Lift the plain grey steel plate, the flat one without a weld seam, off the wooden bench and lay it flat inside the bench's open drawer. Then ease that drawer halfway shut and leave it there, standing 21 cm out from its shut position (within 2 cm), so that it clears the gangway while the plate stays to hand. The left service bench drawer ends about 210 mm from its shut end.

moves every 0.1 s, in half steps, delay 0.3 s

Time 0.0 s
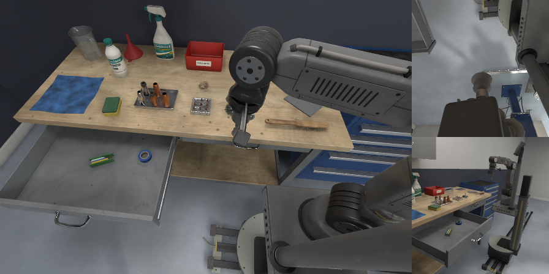C556 R516594317497600497600503504040e596554282

hold
B500505500
B500518500
B501534500
B501544500
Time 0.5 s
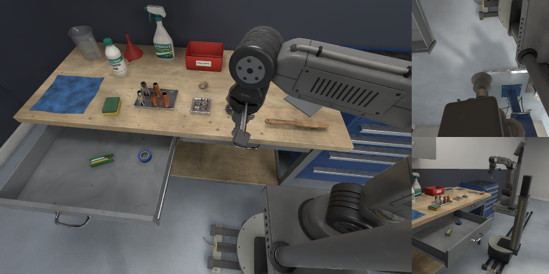C556 R516594317497600497600503504040e596554282

B500544500
B501534500
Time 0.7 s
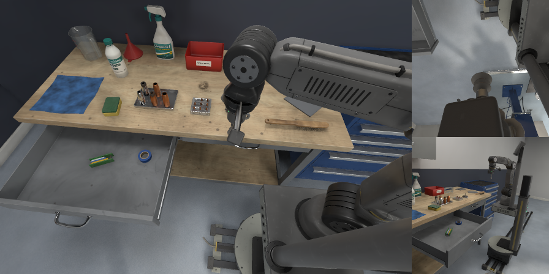C556 R511594317497600497600503504040e593554282

B501518500
hold
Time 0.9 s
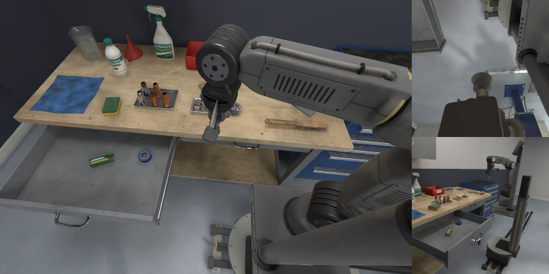C556 R500594318497600497600503504040e584554283

hold
hold
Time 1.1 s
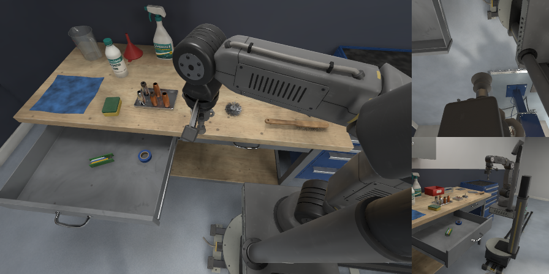C556 R493594319498600497600502504040e574554285

hold
hold
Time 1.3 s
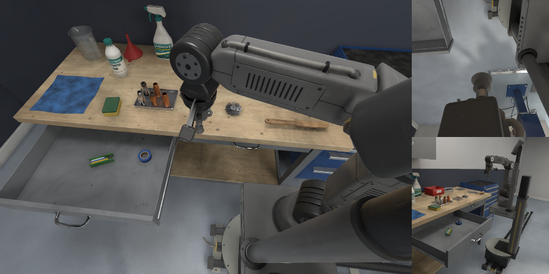C556 R493594319497600497600503504040e574554285

hold
hold
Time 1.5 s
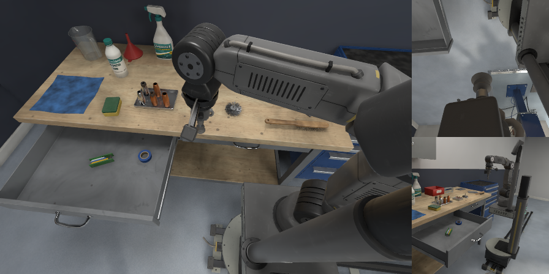C556 R494594319497600497600503504040e574554285

R499502502
R500506513501504503500
R500512532503512503500
R501520551504518506500
